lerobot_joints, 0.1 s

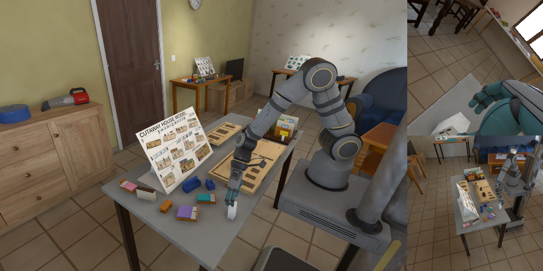R joints -34 24 -7 128 75 37 -132, 318 249 80, 0 -1 -100, -7 100 -1, 39, tips 12 14 104, 20 65 105, 5 65 105. Torso joints 576. Base. Camera 89 784 637, 51 -73 -46, -81 -58 2
{"j1.pos": -34.1, "j2.pos": 24.1, "j3.pos": -7.0, "j4.pos": 127.8, "j5.pos": 74.8, "j6.pos": 37.5, "j7.pos": -131.7, "grip.pos": 48, "thumb_x.pos": 12.1, "thumb_y.pos": 13.6, "thumb_z.pos": 104.2, "index_x.pos": 20.2, "index_y.pos": 65.2, "index_z.pos": 105.0, "middle_x.pos": 5.1, "middle_y.pos": 65.4, "middle_z.pos": 105.3, "t1.pos": 576.3, "forward.pos": 0.0, "left.pos": 0.0, "turn_left.pos": 0.0}

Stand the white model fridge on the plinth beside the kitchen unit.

{"j1.pos": -33.9, "j2.pos": 24.5, "j3.pos": -6.9, "j4.pos": 127.7, "j5.pos": 75.3, "j6.pos": 37.4, "j7.pos": -132.4, "grip.pos": 48, "thumb_x.pos": 12.2, "thumb_y.pos": 13.3, "thumb_z.pos": 104.2, "index_x.pos": 20.1, "index_y.pos": 65.3, "index_z.pos": 105.0, "middle_x.pos": 5.0, "middle_y.pos": 65.4, "middle_z.pos": 105.2, "t1.pos": 576.3, "forward.pos": 0.0, "left.pos": 0.1, "turn_left.pos": 0.0}
